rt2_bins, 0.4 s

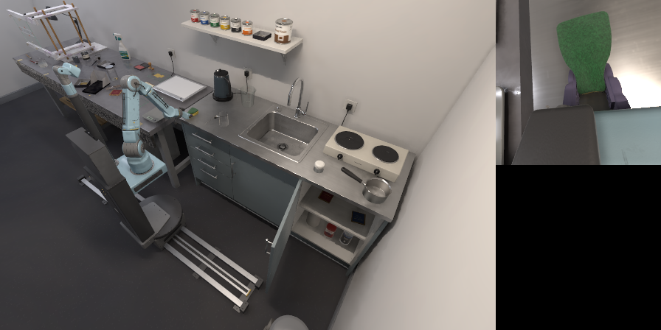R 579 67 406, 85 4 -53, 5 -100 0, 30. Base. Camera -413 -1356 1558, 53 44 -72, 63 -78 -1

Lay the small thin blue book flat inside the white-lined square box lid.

0 124 125 174 125 137 128 159 128 128 128
